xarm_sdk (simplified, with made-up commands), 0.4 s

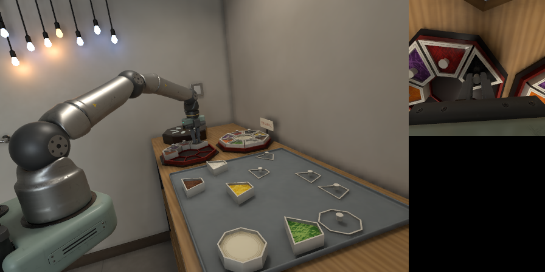R 745 78 875, 0 -1 -100, 87 -50 1, 14. Camera -183 -610 1208, 80 54 -26, 53 -84 -12
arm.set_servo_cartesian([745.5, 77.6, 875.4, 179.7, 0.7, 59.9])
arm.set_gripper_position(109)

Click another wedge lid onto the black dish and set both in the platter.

arm.set_servo_cartesian([745.9, 77.7, 875.4, 179.7, 0.8, 59.9])
arm.set_gripper_position(263)
